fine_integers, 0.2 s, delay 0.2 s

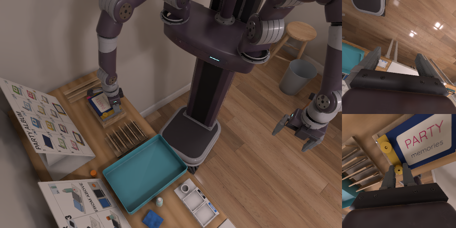R 448 -247 870, 0 0 -100, -55 -84 0, 23. L 302 453 1110, 0 0 -100, 0 100 0, 94. Base. Camera 836 280 1765, -48 -27 -83, -56 83 6
44760,-24680,87009,-30086,8941,53,2286,30195,45314,110970,-2,-31397,21,9400,0,0,0

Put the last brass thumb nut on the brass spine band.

44735,-24662,86673,-30085,8938,35,0,30192,45324,110967,-1,-31397,17,9400,7,-1,0
